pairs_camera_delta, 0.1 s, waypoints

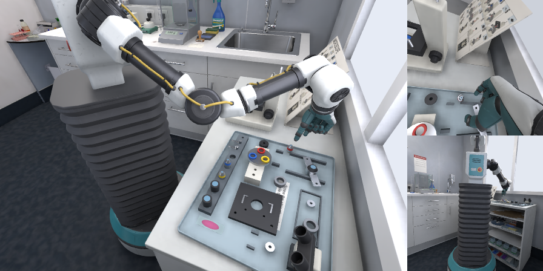R 325 -3 692, -26 77 58, 74 -23 63, 32, tips 15 15 125, 14 79 126, 6 44 74, -10 40 66, -21 39 60. Base. Camera 1382, -3 -76 -65

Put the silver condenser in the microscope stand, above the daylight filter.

position x=+5 y=+13 z=-4 rotation rx=-0.1 ry=+0.1 rz=-0.1 grip=+1 thumb thumb_x=+0 thumb_y=+0 thumb_z=+0 index index_x=+0 index_y=+0 index_z=+0 middle middle_x=+0 middle_y=+0 middle_z=+0 little little_x=+0 little_y=+0 little_z=+0 | base forward=+0 left=+0 turn_left=+0.0
